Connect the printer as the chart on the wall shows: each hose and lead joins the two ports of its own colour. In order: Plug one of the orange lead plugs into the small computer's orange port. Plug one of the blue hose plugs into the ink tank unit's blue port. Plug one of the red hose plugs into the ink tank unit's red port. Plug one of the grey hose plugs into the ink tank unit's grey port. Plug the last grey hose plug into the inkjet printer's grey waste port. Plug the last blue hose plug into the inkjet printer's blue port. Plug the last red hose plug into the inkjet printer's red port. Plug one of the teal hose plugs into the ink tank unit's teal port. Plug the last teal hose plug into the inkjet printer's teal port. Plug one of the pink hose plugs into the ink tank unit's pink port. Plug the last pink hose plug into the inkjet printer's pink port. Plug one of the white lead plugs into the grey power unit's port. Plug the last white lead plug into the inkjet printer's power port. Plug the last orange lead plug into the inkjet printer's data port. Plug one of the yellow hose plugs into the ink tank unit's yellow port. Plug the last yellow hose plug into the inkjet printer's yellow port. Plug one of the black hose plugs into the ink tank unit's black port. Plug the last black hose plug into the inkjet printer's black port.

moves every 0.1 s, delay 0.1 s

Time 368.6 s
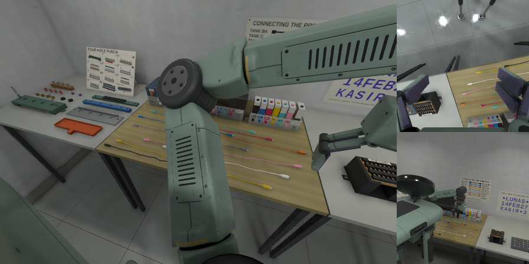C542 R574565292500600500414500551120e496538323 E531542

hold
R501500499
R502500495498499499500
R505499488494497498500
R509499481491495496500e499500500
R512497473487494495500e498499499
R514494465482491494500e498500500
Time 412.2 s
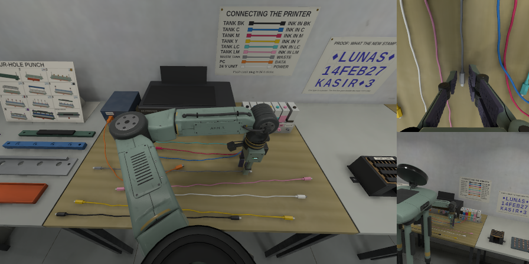C545 R547637336500600500503500600018e457579326 E500545

R500506500e500499500
hold
R500502500500500500491
R500502500500500500491
R500502500500500500492
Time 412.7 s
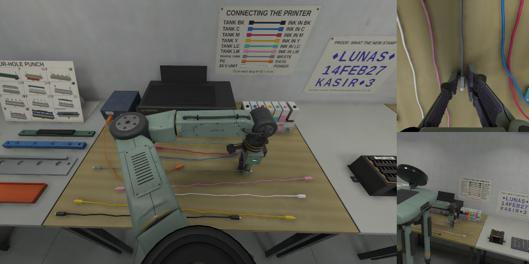C545 R547639336500600500502500600017e457579326 E500545

R500502500500500500487
hold
hold
hold
hold
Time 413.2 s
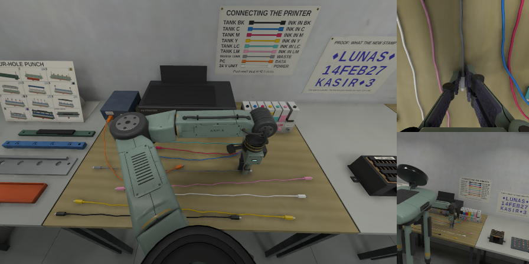C545 R547639336500600500503500600011e457579326 E500545

hold
hold
R502484500500497500500
R506467503500492500500
R520460512500482500500
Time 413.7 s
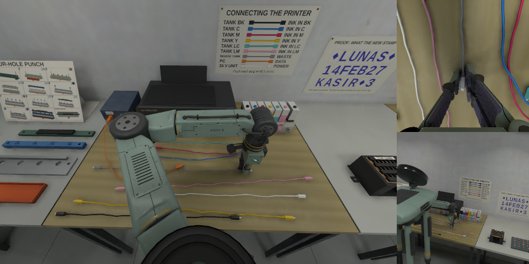C545 R547638336500600500502500600011e457578326 E500545

R536465522499470500500e538474516
R545480527499464500500
R547493528501462500500
R547499527501460500500
R545500527501460500500e546495509
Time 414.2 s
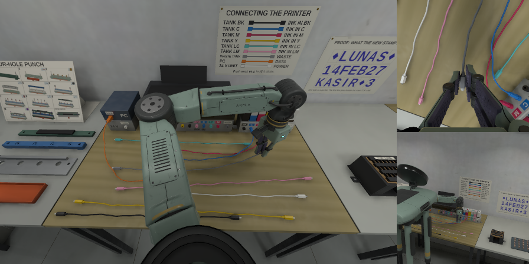C545 R566622348500600499449501586011e477569334 E500545

R545500527501460499500e546493506
R548500529501460499500
R551501531502461500500
R553503533502464500500
R550511535501474499500
